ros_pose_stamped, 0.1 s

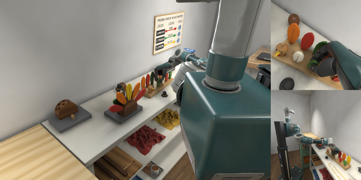R 62 -763 73, 15 11 -98, 79 -61 5, 5, tips 15 36 125, 24 56 126, 6 55 126, -10 40 66, -21 39 60. Base. Camera 244 363 619, -2 -88 -48, -100 2 0
pose: {position: {x: 0.0621, y: -0.7631, z: 0.0732}, orientation: {x: -0.894, y: -0.439, z: -0.091, w: 0.018}}
gripper: {position: 0.0050}
thumb: {thumb_x: 0.0152, thumb_y: 0.0356, thumb_z: 0.1252}
index: {index_x: 0.0241, index_y: 0.0558, index_z: 0.1258}
middle: {middle_x: 0.0061, middle_y: 0.0552, middle_z: 0.1262}
ring: {ring_x: -0.0102, ring_y: 0.0401, ring_z: 0.0658}
little: {little_x: -0.0211, little_y: 0.0394, little_z: 0.0596}
base: {forward: 0.0000, left: 0.0000, turn_left: 0.000}

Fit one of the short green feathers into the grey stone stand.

pose: {position: {x: 0.0621, y: -0.7632, z: 0.0728}, orientation: {x: -0.894, y: -0.439, z: -0.091, w: 0.018}}
gripper: {position: 0.0000}
thumb: {thumb_x: 0.0162, thumb_y: 0.0466, thumb_z: 0.1212}
index: {index_x: 0.0231, index_y: 0.0518, index_z: 0.1238}
middle: {middle_x: 0.0061, middle_y: 0.0522, middle_z: 0.1232}
ring: {ring_x: -0.0102, ring_y: 0.0401, ring_z: 0.0628}
little: {little_x: -0.0211, little_y: 0.0394, little_z: 0.0566}
base: {forward: -0.0001, left: -0.0001, turn_left: 0.000}
